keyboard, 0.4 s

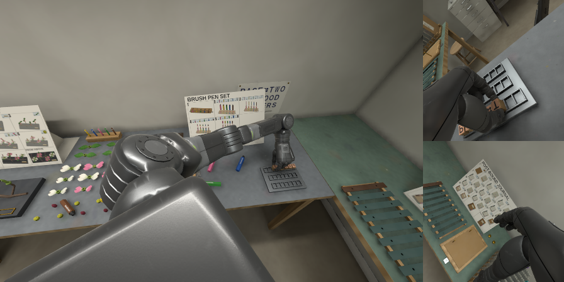R 604 191 -173, 0 100 0, 84 0 55, 96, tips 15 -12 123, 21 106 124, 4 106 125, -13 107 122, -28 104 102. L 308 627 388, 2 100 -2, -10 2 99, 6, tips 16 -32 124, 16 -60 125, 7 -45 63, -10 -43 56, -22 -42 51. Base. Head 57 48. Camera 670, 0 75 66, 100 0 0

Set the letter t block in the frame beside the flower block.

L> f7 x6
